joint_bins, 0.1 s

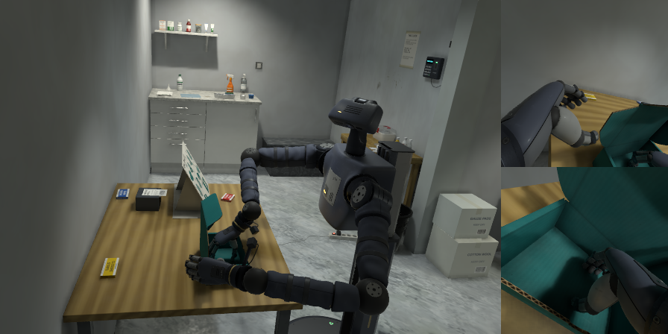R joints 84 16 -111 101 39 -66 95, 517 18 17, 0 0 -100, 99 16 0, 60, tips 14 10 124, 21 86 125, 4 84 125, -12 88 121, -27 89 109. L joints 27 58 -32 94 121 -23 3, 605 246 166, 22 -89 -40, -97 -13 -23, 60, tips 15 -9 124, 21 -84 126, 4 -84 125, -13 -85 122, -28 -87 109. Torso joints 650. Base. Camera 654 1284 861, -16 -93 -34, -99 14 8

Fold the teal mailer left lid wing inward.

128 128 128 128 128 128 128 170 128 128 128 128 128 128 128 128 128 128 128 128 128 128 128 145 131 108 126 112 127 159 161 128 128 128 128 128 128 128 128 128 128 128 128 128 128 128 128 128 128 128
